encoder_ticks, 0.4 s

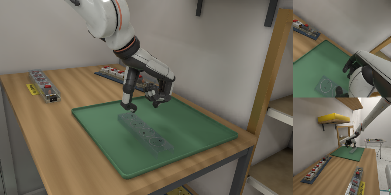R joints 34 9 118 38 34 -80, 562 -224 63, 1 2 -100, 100 1 1, 34, tips 22 29 161, 22 105 163, 9 62 105, -14 57 94, -30 56 85. Torso joints 404. Camera 207 -762 365, 51 77 -38, 85 -53 8
2438,2147,3392,2475,2439,1140,34,22,29,161,22,105,163,9,62,105,-14,57,94,-30,56,85,404

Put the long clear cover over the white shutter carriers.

2523,2179,3377,2494,2460,1061,34,22,28,161,22,105,163,9,62,105,-14,57,94,-30,56,85,404
